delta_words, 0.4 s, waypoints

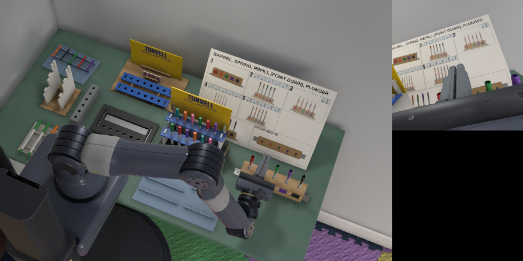R 275 1519 799, 38 -15 91, 92 0 -38, 1. Base. Camera 1689, 3 86 51, 100 -4 0

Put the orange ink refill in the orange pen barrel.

R down 18 tipaway 0 close 1 B500500500
